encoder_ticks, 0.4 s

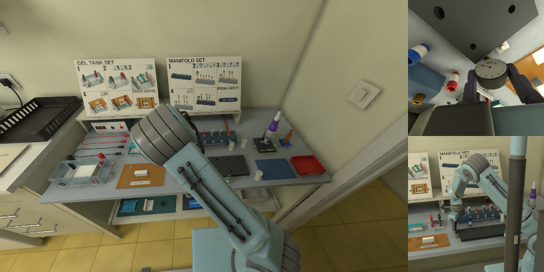R joints -59 42 -38 102 18 56 111, 496 280 53, 0 0 -100, -86 52 -1, 49. Torso joints 445. Base. Head -4 44. Camera 22 179 636, 72 -5 -70, -7 -100 0
1382,2527,1615,3203,2258,2686,3309,49,445,0,0,2048,2000,2550

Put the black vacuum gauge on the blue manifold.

1388,2502,1619,3189,2216,2715,3268,39,445,0,0,2048,2000,2550
